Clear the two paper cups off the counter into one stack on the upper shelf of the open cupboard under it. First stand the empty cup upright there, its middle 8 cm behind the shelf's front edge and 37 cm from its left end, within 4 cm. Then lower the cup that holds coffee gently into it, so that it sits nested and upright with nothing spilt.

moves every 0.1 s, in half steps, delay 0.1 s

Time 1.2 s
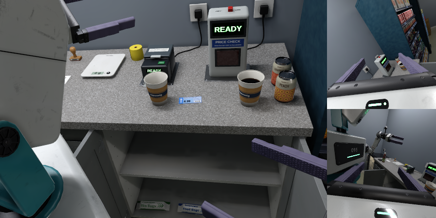C537 R511584315426507567567495574128e533635228 L464549424585507553547538420128e359602398

hold
L497510507499500496500
L492526518498500492500
L487546534495502487500
L482562547494502481500
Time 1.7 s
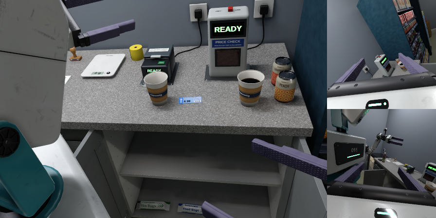C537 R511585315426507567567495574128e533635228 L462555428585503552548534419128e357611393

L482572557491500477500
L488576564487498480500e494566434
L500574572485494487500e498534464
L511570577480488494500
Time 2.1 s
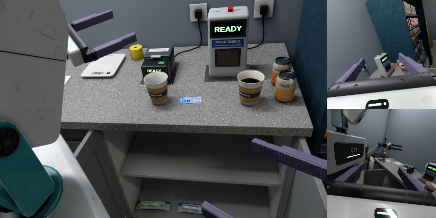C537 R511584315426507567567495574128e533635228 L460569440585496553553521418128e356624381

L524566581475484499500
L532560581475480506500
L536554580473480508500
L535548576474480510500
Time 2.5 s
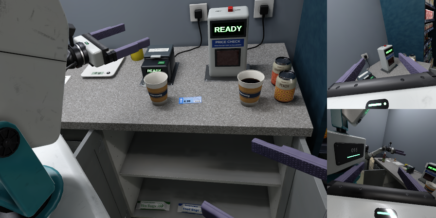C537 R511584315426507567567495574128e533635228 L467584460577508564564506423128e361623388

L528538563479482509500
L520526545485488505500
L512514526491492504500
hold
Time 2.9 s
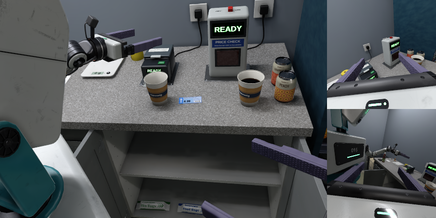C537 R511584315426507567567495574128e533635228 L472591470569520569571500429128e365615397

hold
hold
hold
L500500500e506510499
Le524534497
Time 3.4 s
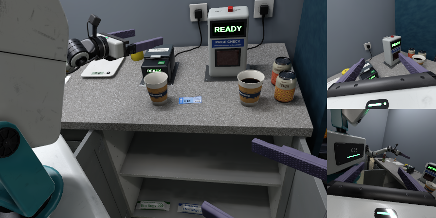C537 R511585315426507567567495574128e533635228 L472591470569520569571500429128e365615398

Le540554495
Le552562493
Le560562493
Le566558492
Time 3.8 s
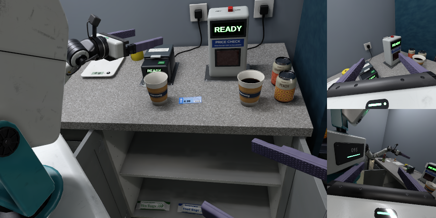C537 R511584315426507567567495574128e533635228 L472591470569520569571500429128e373624397

Le572554490
Le577550487
Le581544486
Le585536487
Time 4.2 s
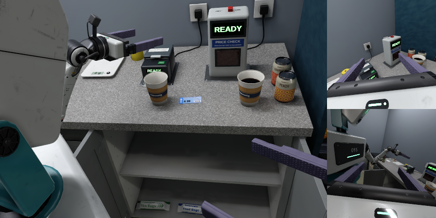C537 R511584315426507567567495574128e533635228 L472591470569520569571500429128e393638394

Le585530485
Le559516489
L500500500
hold
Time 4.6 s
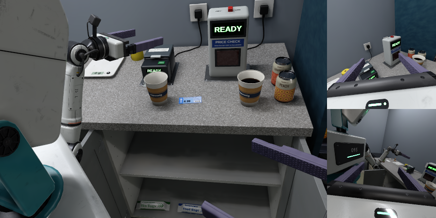C537 R511584315426507567567495574128e533635228 L472591470569520569571500429128e405642392

hold
hold
L500498500502496498500
L500496500505492495500
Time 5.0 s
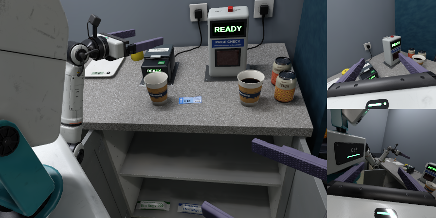C537 R511585315426507567567495574128e533635228 L472591470569520570571500430128e405642392

L502494500508486492500
L502492500510484492500
L500492500508486492500
L500496500505490495500
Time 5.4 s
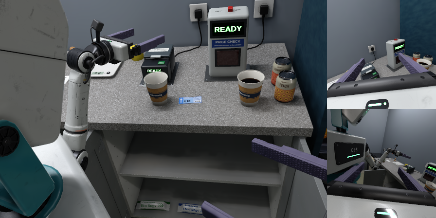C537 R511585315426507567567495574128e533635228 L472589470562512577578500437128e408646387

hold
hold
hold
R500504500 L500502500
R500512500e500514500 L500512500e502514500
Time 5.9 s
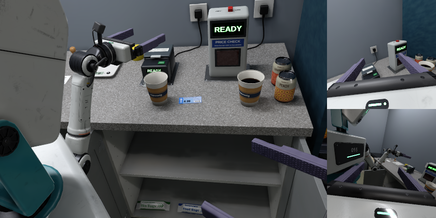C537 R511585315426507567567495574128e532635228 L472589470560510579580500440128e410647385

R500524500e502528502 L500526500e502528500
R500538500e500538500 L500538502e500540500
R500548500e497544497 L500546502e499544494
R500550500e495546497 L500550500e498548490
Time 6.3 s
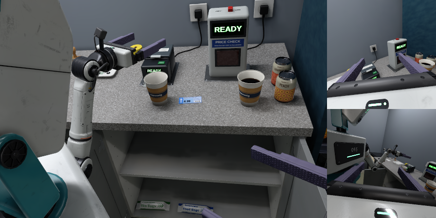C537 R511590315426507567567495574128e532640228 L472594470560510579580500440128e410653385

R500544500e498542498 L500546500e499544494
R500540500e500540500 L500540500e498540498
R500536500e502538500 L500536500e500538502
R500538500e502538500 L500536500e500540502
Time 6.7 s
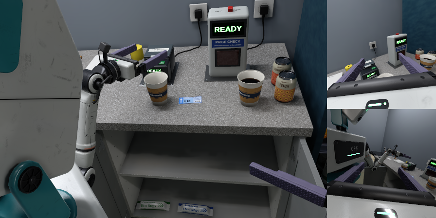C537 R511600315426507567567495574128e532650227 L472605470560510579580500440128e410662384

R500540500e502540500 L500538500e500540500
R500540500e500540500 L500540500e500540500
R500538500e500540502 L500538500e500540500
R500538500e500540502 L500540500e500540500
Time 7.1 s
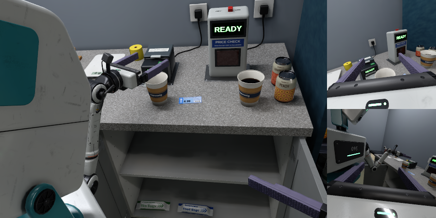C537 R511610315426507567567495574128e532661227 L472614470560510579580500440128e410673384

R500538500e502538500 L500538500e500540500
R500538500e502538500 L500538500e500540500
R500536500e502538502 L500536500e500538502
R500530500e505534503 L500528500e502534508
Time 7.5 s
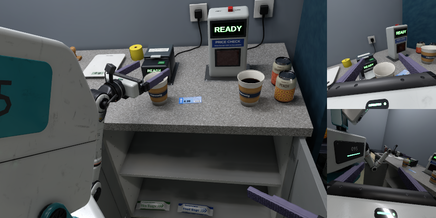C537 R511618315426507567567495574128e532669227 L472623470560510579580500440128e410682384

R500516500e507522503 L500516500e502522510
Le501508504
hold
hold
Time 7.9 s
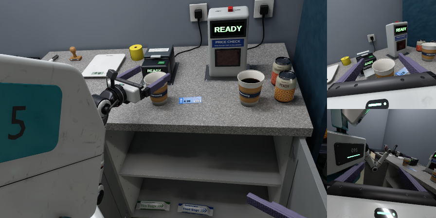C537 R511621315426507567567495574128e533672228 L472626470560510579580500440128e410684386

hold
hold
L505516505
L513532512
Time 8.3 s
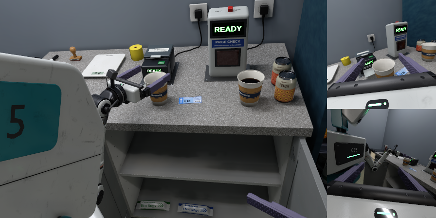C537 R511621315426507567567495574128e533672228 L472626470560510579580500440128e410684385

L516544517
L516546517
L516544515
L513534512
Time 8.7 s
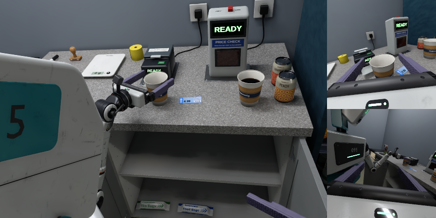C537 R511621315426507567567495574128e533672228 L475634473560510579580500440128e410687381

L508518507
hold
hold
L500500500500498500460
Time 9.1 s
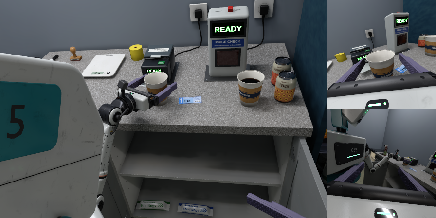C537 R511621315426507567567495574128e533672228 L477639475560510579580500440128e410688379

L498500500500498500460
L500500500500500500460
L500500500500500500460
L500500500500500500478
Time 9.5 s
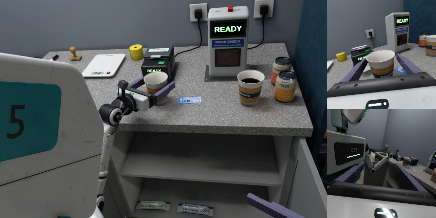C537 R511621315426507567567495574128e533672228 L477639475559510580580500440101e411688378

hold
hold
hold
hold
